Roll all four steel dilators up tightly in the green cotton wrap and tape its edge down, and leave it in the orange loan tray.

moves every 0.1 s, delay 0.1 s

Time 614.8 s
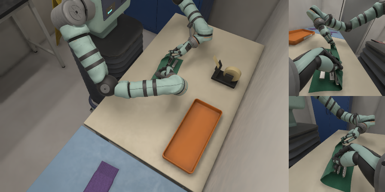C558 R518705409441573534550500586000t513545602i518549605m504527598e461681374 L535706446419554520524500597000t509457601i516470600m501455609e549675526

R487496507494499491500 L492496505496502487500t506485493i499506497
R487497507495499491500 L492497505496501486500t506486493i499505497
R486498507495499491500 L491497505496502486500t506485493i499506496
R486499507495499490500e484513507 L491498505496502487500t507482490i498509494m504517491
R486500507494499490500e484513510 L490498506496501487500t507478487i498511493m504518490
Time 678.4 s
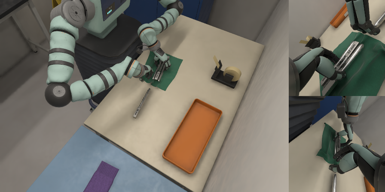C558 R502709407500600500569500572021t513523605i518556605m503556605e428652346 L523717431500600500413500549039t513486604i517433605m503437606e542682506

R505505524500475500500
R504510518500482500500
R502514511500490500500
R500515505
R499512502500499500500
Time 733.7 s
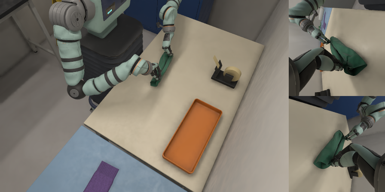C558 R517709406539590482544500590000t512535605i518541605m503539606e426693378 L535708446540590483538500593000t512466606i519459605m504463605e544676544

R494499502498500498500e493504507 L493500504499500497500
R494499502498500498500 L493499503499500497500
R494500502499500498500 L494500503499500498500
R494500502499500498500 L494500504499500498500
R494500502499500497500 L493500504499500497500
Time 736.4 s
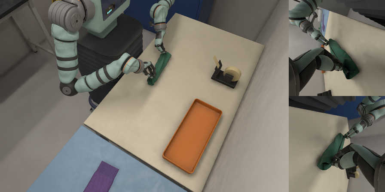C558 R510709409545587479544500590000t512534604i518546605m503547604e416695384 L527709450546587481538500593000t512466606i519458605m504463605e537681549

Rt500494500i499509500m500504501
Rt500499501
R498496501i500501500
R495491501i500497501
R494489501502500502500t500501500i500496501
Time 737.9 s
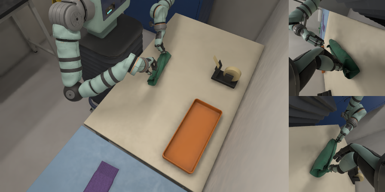C558 R511701411529596502542486590019t513524605i517555606m503555605e426689373 L527709450546587481538500593000t512465606i519458605m504463605e537681549

R514496503511497506500
R513496504510497507500e521497499
R513497504510498507500
R514497504511498506500
R514497503511497506500
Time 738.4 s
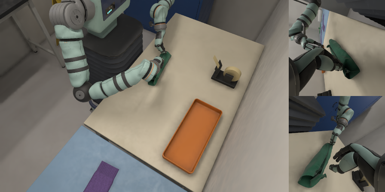C558 R519700413515596523540473587019t513524605i517555606m503555605e437687371 L527709450546587481538500593000t512465606i519458605m504463605e536681549

R512497503510498506500
R510497502508498505500
R507497502506499503500
hold
hold
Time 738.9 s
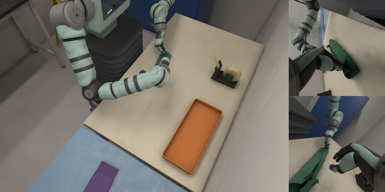C558 R525699415504592540540462583019t513524605i517555606m503555605e446685371 L527709450545587481538500593000t512465606i519458605m504463605e536681549

R499499500500500500500
R499499500
hold
R502502502501499502500t500505500i501494500m500495500
R506507505503497505500
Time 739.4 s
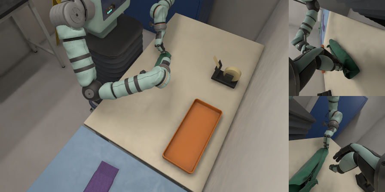C558 R525699415504592540540462583019t513524605i517555606m503555605e447685372 L527709450546587481538500593000t512465606i519458605m504463605e536681549

R509510507505496506500t500505500i500494500m500495500
R511512507506497506500t500505500i500493500m500495500
R510513507505497507500t500505500i500494500m500495500
R508514508505496507500t500505500i500493500m500495500
R505516507504497506500t500505500m500494500
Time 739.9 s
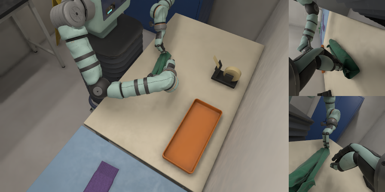C558 R530705419491587548540459582004t513530605i518546606m503548606e455684375 L527709450546587481538500593000t512465606i519458605m504463605e536681549

R502518506503497505500t500504500m500497500
R497516506502498504500t501511496i499491497m500496498
R492511506501499503500t501515494i499491496m500495497
R489505507t501507498i499496499m500498499
R488500506500500499500t501504499i499498499
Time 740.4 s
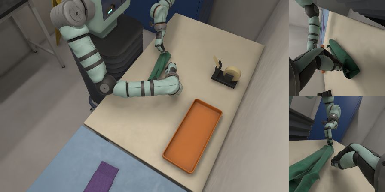C558 R529714423480583552540458582000t511536604i518540605m503542604e458686379 L527709450545587481538500593000t512465606i519458605m504463605e536681549

R489496505500501498500
R491493504499501498500t502504499i501500500
R493493503498501497500t503512496i500492497m501497499
R496494502498502497500t505527487i498482491m501492496
R496495501499502497500t507539474i495474483m501487492
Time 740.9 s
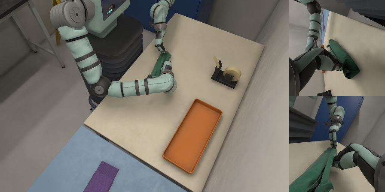C558 R525713425484585551539458582000t511535605i518540605m503541605e453688378 L527709450545587481538500593000t512465606i519458605m504463605e536681549

R496495501499501497500t508539473i495474483m501487492
R497495501499501497500t508535474
R497496501499502497500t508534475
R497497501499502497500
R497496502498501497500
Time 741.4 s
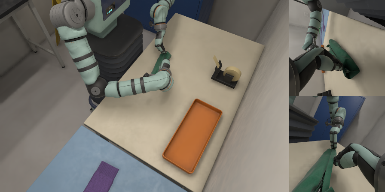C558 R524711425490586549540458582000t511541602i517536603m503541605e449689378 L527709450545587481538500593000t512465606i519458605m504463605e536681549

R497497502498501497500
R497497501499501497500
R497497501499502497500e495505504
R497497502499502497500
R497497502498501497500
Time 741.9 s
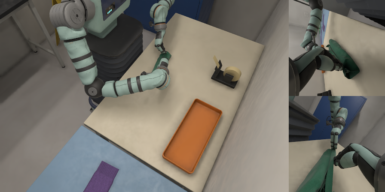C558 R523710426497588547540458582000t510541602i517536603m503541605e446691379 L527709450545587481538500593000t512465606i519458605m504463605e536681549

R497497501498501497500
R497498501499502497500
R497498501499502497500
R497498502498501497500
R497498502498501497500
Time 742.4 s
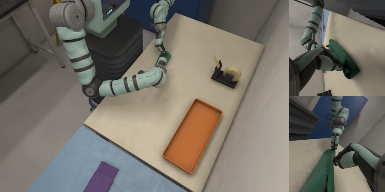C558 R522709426504590544540458582000t510541602i517535603m503541605e442693380 L527709450546587481538500593000t512465606i519458605m504463605e537681549

R497498501499502497500
R496498501499502497500
R496498502498501497500
R497499502498501497500
R497499501499501497500
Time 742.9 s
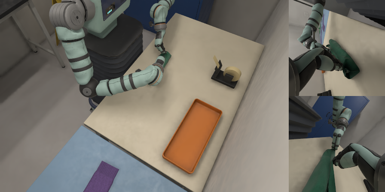C558 R521709427509590542540458582000t510541602i517535603m503541605e439694381 L527709450546587481538500593000t512465606i519458605m504463605e537681549

R497499501499501497500
R497499501499502497500
R498498501499502497500
R498499501499501498500
R497499501498501498500
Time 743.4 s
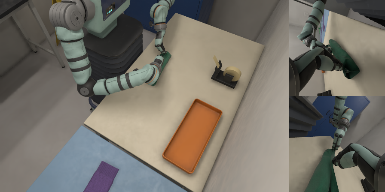C558 R520709427516591539540458581000t510541602i517535603m503541605e436695383 L527709450545587481538500593000t512465606i519458605m504463605e537681549

R497499502498501497500
R497499501499501497500
R498498501499501498500
R498499501499501498500
R498499501499501497500
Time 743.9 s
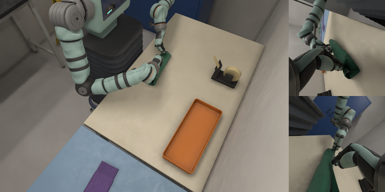C558 R519709427521591536539458582000t510541602i517535603m503541605e433696384 L527709450546587481538500593000t512465606i519458605m504463605e537681549

R497499501499502497500
hold
hold
R499499501
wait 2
Li495529481
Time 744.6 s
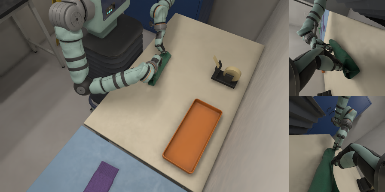C558 R518709428524590535540458581000t510542602i517534602m503541605e431697386 L527709450546587481538500593000t512465606i519458605m504463605e537681549

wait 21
Ri497480486
hold
hold
hold
Ri497479485
hold
hold
hold
hold
hold
hold
hold
Lt507459474i496526484m501511492
Lt504477489i498511494m500500497
Lt501501498i499492500m500486501
Lt501511499i499487500m500484501
Lt501514499i499487499m500483501
Lt501513500i499490500
Lt500505500i500497500m500497500
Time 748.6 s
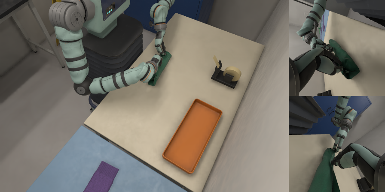C558 R518709428524590535540458581000t510542602i517534602m503541605e431697386 L527709450546587481538500593011t513472604i518448605m503448605e537681549

hold
L498497501501500501500
L497495502502500503500t500499500i500501500m500501500
L496493503501500504500
L497492503501500504500
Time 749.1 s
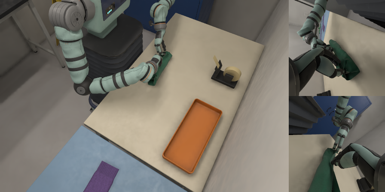C558 R518709428524590535540458581000t510542602i517533602m503541605e431697386 L526708451544588482538500593019t513477604i518445605m503445605e537681548

L497492502501500505500
L498493502500500506500
L499493502500500506500
L499493502501500507500
L500493501500500507500
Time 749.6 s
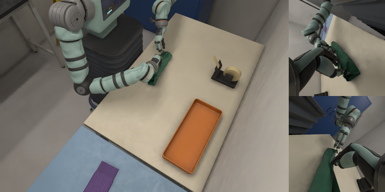C558 R518709428524590535540458581000t510542602i517533602m503541605e431697386 L525705452535592483538503593018t513476604i518445605m503445605e540677549

L502493501500501508500
L504492501500501508500
L506491500500501509500
L509492500501501510500
L512492499501501510500
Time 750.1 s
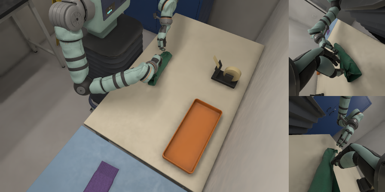C558 R518709428524590535540458581000t510542602i517533602m503541605e431697386 L527702452519597483538509592018t513476604i518445605m503445605e545671551

L514492499500501510500e507488502
L514492499500501510500
L513493499501501510500
L512493499500501509500
L508494499500501507500
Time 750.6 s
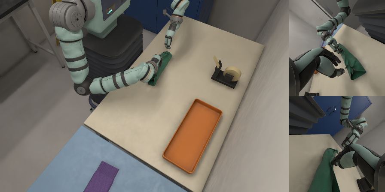C558 R518709428524590535540458581000t510542602i517533602m503541605e431697385 L534698452500599484537515592018t513476604i518445605m503445605e549664552

hold
L500499500
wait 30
Ri497481486
hold
hold
hold
hold
hold
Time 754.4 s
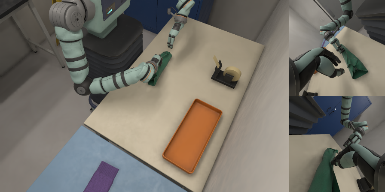C558 R518709428524590535540458581000t510542602i517533602m503541605e431697385 L536697452494598484537517591018t513476604i518445605m503445605e550662552

Rt508532476 L500501497498501504500t500499500i500501500m500502500
L502505494497501508500t500496500i500504500m500505500
L503507493497502509500m500505500
L503507493497502509500t500496500i500505500m500505500
Rt508531477 L503507493497502510500t500496500i500505500m500505500
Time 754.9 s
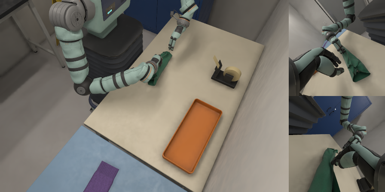C558 R518709428524590535540458581000t511544601i517533602m503541605e431697385 L537700449482596480537525589011t513473604i518449605m503449605e549665550

L502507493497503510500t500496500i500505500m500505500
L502507493497502509500t500496500i500505500m500505500
L502508493497502509500t500496500i500505500m500505500
L502509493497502509500t500496500i500505500
Rt507529478 L501509493498502508500t500496500
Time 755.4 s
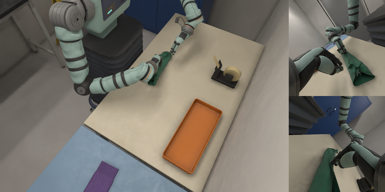C558 R518709428524590535540458581000t511545601i517533602m503541605e431697386 L538705445463590476535537586000t513468604i518455606m503456606e547671545

L500512495499502508500t500496500
L498514497500503507500t501491497i499508497m500504498
L494512500501502505500t503476489i498517492m501508496
Rt507528479 L490508502501501502500t503475487i498519491m501509495
L488503504500500500500t503480491i498515493m501506497
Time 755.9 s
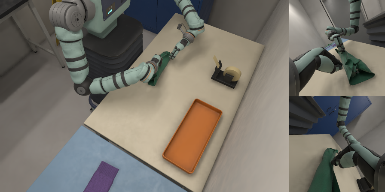C558 R518709428524590535540458581000t511546600i517533602m503541605e431697385 L537711443451584477533543584000t512463604i518458605m504460604e545677540

L489498505499499498500t502491496i499509497m499502499
L492496504499498497500t500500499i500502499m498499500
L495497503499498496500t501493497i498507497m499503499
L496496502498499496500t503477488i497518491m501509496
L497496501498499496500t506465476i496527483m502514492
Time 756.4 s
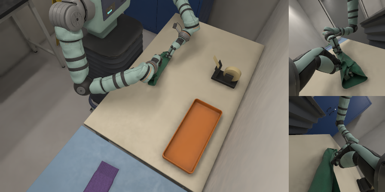C558 R518709428524590535540458581000t511546600i517534602m503541605e431697386 L533711445456586474534542584000t512463603i518458605m503461604e543678544

L497497501499498497500t507464475i496528482
L496497501499498497500t508467476
L496497502498498496500
L496496502498498496500
L497497501499498497500
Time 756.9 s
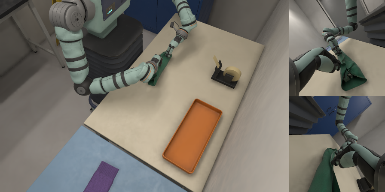C558 R518709428524590535540458581000t511547600i517534602m503541605e431697385 L531710445463588470534542584000t511457601i518463604m503462604e541678547

L497498501499498497500t507470478
L496498501498499497500
L497498501498499497500
L497498502499498497500
L496498502499498496500
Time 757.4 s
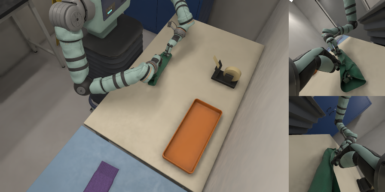C558 R518709428524590535540458581000t511547600i517534602m503541605e431697385 L530710446469589467534543584000t511456601i518463604m503462604e540678549

L496498501499499496500
L497498501499499497500i496523484
L497499501498498497500
L497499501498498497500
L497498501499498497500t507474480i497521486
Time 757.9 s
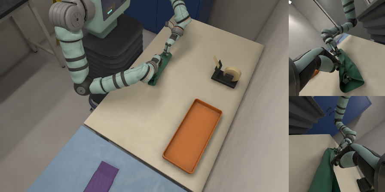C558 R518709428524590535540458581000t511547600i517533602m503541605e431697385 L529710446476590464534543584000t511454600i517465602m503462604e538678552

L497498501499499497500i497520486
L497499501498499497500
L497499501498498497500
L497499501499498496500
L497499502499499496500
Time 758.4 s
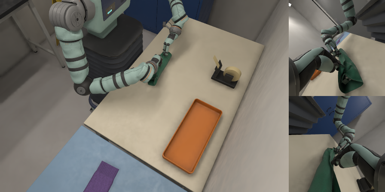C558 R518709428524590535540458581000t511547600i517533602m503541605e431697385 L528710447484591461534542584000t511454600i517465602m503462604e535679554

L497499501499499497500
L497499501499498497500
L497499501499498497500
L497499501498498497500
L497499501498498497500
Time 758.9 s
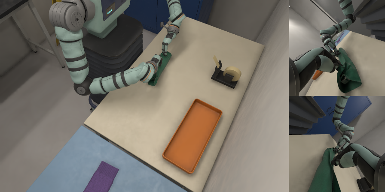C558 R518709428524590535540458581000t511547600i517533602m503541605e431697385 L528710447489590459533542584000t511454600i517465602m503462604e534680556

L497499501499499496500
L497499501499499496500
L497499501499498497500
L497499500499498497500
L497499500499499497500
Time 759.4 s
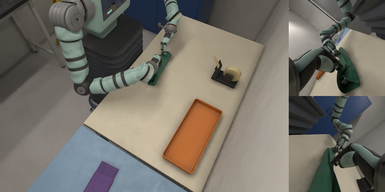C558 R518709428524590535540458581000t511547600i517533602m503541605e431697385 L527710447496590456533542584000t511454600i517465602m503462604e530682557

L496499497499499498500
L495499494
L495498492
L495498491500501501500i497520486
hold
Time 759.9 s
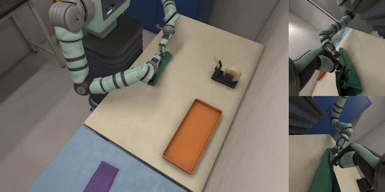C558 R518709428524590535540458581000t511547600i517533602m503541605e431697385 L525710444499590455533542584000t511454600i517465602m503462604e528684555

hold
L499499500
hold
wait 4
R499498496500499501500
R499498492501499502500
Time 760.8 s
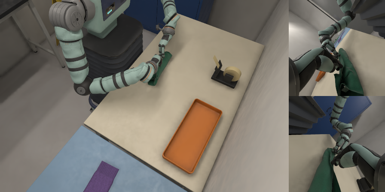C558 R518709427524591535540458582000t511547600i517533602m503541605e431697385 L524710443498589455534543584000t511454600i517465602m503462604e529685554

R499499491501499503500
R499498491501498503500
R498498492502498503500e504496495
R498499492502498503500
R498499492501498503500
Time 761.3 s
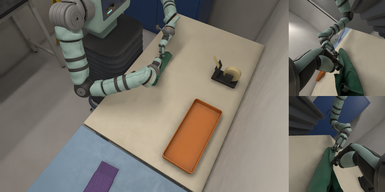C558 R518709422517591539539458582000t511547600i517533602m503541605e433695381 L524710443498589455534543584000t511454600i517465602m503462604e529685554

R498499492501499503500
R498499493501499503500
R498499493502498503500
R498499492502498503500
R498499491501499502500
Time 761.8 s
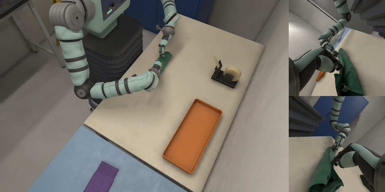C558 R517709418510590542539458582000t511547600i517533602m503541605e435692377 L524710443498589455534543584000t511454600i517465602m503462604e529685554

R497499490501499502500
R496499489501499502500
R496499490
R495500490500499501500
R495500490
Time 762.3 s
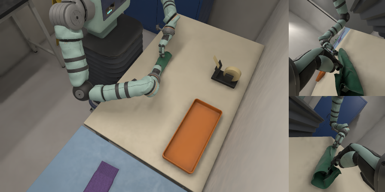C558 R516710413507590543539458582000t511547600i517533602m503541605e434690374 L524710443498589455534543584000t511454600i517465602m503462604e529685554

R496499491
R496499494
R495499498499501498500
R496499500498502497500
R497498501498502497500
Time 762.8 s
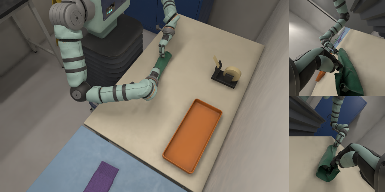C558 R514710409509590542539458582000t511547600i517533602m503541605e432689373 L524710443498589455534543584000t511454600i517465602m503462604e529685554

R497498502499501498500
R497499502499501498500
R498499502499501497500
R498498502499501497500
R497498502499501498500
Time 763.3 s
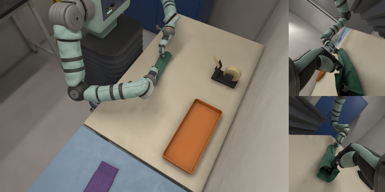C558 R513710410514591540539458582000t511547600i517533602m503541605e429690374 L524710443498589455534543584000t511454600i517465602m503462604e529685554

R497498503499502498500
R499499505499501498500
R500499506499501498500e500505507
R502498507e502505507
R503498508
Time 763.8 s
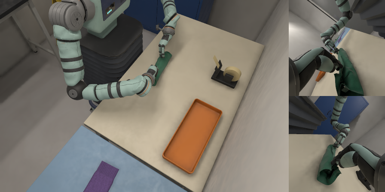C558 R513710412518591538540458582000t511547600i517533602m503541605e427692377 L524710443498590455534543584000t511454600i517465602m503462604e529685554

R503498509
R503498508
R501498505
hold
hold
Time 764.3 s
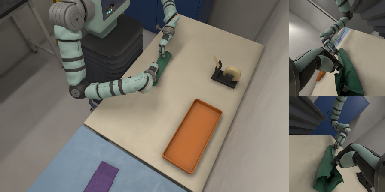C558 R514709415518591538540458582000t511547600i517533602m503541605e429693378 L524710443498589455534543584000t511454600i517465602m503462604e529685554

hold
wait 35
R502491502501498502500
R505483503502497505500
R508485501503497507500
R510490498504496507500
